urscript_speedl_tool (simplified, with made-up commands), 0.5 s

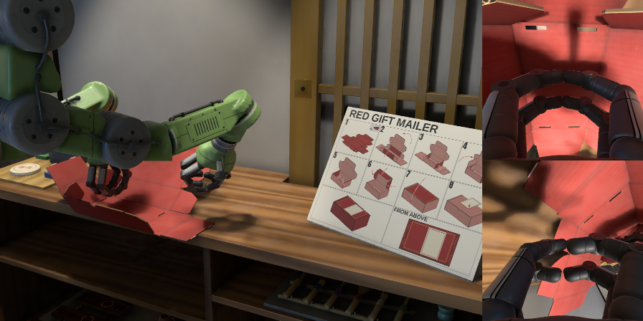R -110 489 1301, -40 84 35, -91 -32 -27, 0, tips 1 -1 146, 18 12 111, -18 9 111, -18 -10 111. L -347 529 1372, 3 100 2, 53 -4 85, 0, tips 18 7 131, 18 -6 132, -18 -6 132, -18 7 132. Base. Camera 572, 0 31 95, 100 2 0

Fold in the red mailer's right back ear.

right: speedl(in_tool([-0.017, -0.042, 0.061, -0.10, -0.12, -0.14]), a=5)
right: rq_move(255)
right: set_thumb([-0.001, 0.000, 0.002])
right: set_index([0.000, -0.003, -0.006])
right: set_middle([0.000, 0.001, -0.004])
right: set_ring([0.000, -0.001, -0.005])
left: speedl(in_tool([0.004, -0.006, 0.068, 0.00, 0.00, 0.00]), a=5)
left: rq_move(255)
left: set_thumb([0.000, 0.002, -0.003])
left: set_index([0.000, 0.008, -0.005])
left: set_middle([0.000, 0.006, -0.004])
left: set_ring([0.000, -0.005, -0.004])
set_base([0.000, 0.000, 0.000])
